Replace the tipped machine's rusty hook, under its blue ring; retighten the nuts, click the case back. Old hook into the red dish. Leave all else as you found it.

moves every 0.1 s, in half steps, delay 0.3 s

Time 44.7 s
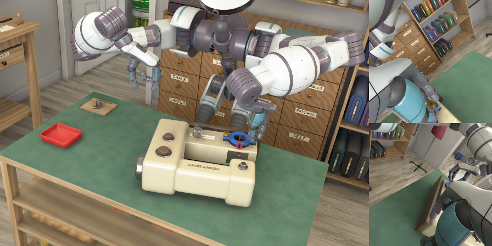C531 R474664586500600500599500485026t521526653i522590654m509554593e404666671 L571683547501600502447502415010t522461653i534432655m509430655e642616585

L502500499501390502500i498508497e587568517
L502500499499388503500e601578527
L502500499499386503500t500487496e607580538
L502500499499386503500
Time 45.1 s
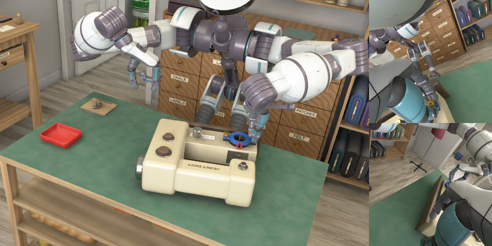C531 R474664586500600500599500485026t521526653i522590654m509554593e404666671 L570683547501600501494502400007t522458653i533431655m508431654e650624585

L504500498500386504500e604556560
L502500499499388503500
L504500498499392503500
L502500499497396504500
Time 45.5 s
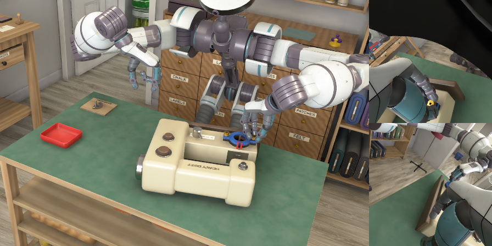C531 R474664586500600500599500485026t521526653i522590654m509554593e404666671 L570683547501600501565501424007t522458653i533431655m508431654e669638592

L502500499497404504500e565510561
L502500499497410504500
L502500499496416502500
L502500499496418502500e526520525
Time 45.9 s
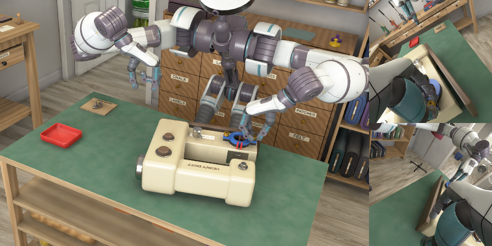C531 R474664586500600500599500485026t521526653i522590654m509554593e404666671 L570683547500600501599500489007t522458653i533431655m509431654e686644604

L502500499498420501500e513530509
L502500499498418501500
L502500499497416499500e487512484
L502500499497414499500e475504472
